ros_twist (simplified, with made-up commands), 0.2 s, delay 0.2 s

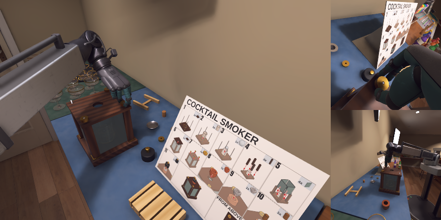R 750 213 1082, 1 0 -100, 2 -100 0, 23, tips 15 27 122, 24 65 123, 6 65 122, -7 28 64, -17 31 56. Base. Camera 366 -294 1457, 65 52 -56, 61 -79 -2

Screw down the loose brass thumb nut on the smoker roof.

twist: {linear: {x: -0.001, y: 0.002, z: -0.002}, angular: {x: -0.01, y: 0.03, z: 2.06}}
gripper: {position: 0.028}
thumb: {thumb_x: 0.000, thumb_y: -0.016, thumb_z: -0.002}
index: {index_x: 0.001, index_y: 0.019, index_z: 0.000}
middle: {middle_x: 0.000, middle_y: 0.020, middle_z: 0.001}
ring: {ring_x: 0.002, ring_y: 0.003, ring_z: 0.006}
little: {little_x: 0.000, little_y: 0.000, little_z: 0.000}
cmd_vel: {linear: {x: 0.000, y: 0.000}, angular: {z: 0.00}}
